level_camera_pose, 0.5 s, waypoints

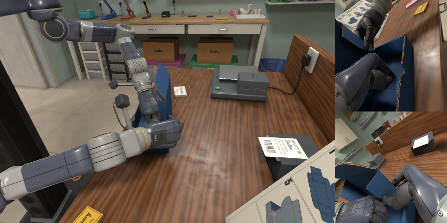R -11 341 486, 8 34 94, 100 0 -8, 20, tips 15 17 124, 21 50 125, 4 54 125, -13 50 122, -28 52 109. L -79 433 555, 7 99 -15, -40 16 90, 0, tips 10 -47 120, 17 -47 124, 3 -50 124, -12 -51 122, -28 -53 109. Base. Camera 448, -2 54 84, 100 4 0
R497585371508534594600500492020t500500500i500500500m500500500r500500500l500500500 L480608389507599485460516590000t500500500i500500500m500500500r500500500l500500500 B500500500

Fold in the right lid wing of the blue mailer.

R498585371508534594600500492000t501519498i499489496m500492499r501494497l501497500 L480611390505599487460514591000t507485492i503509496m501505499
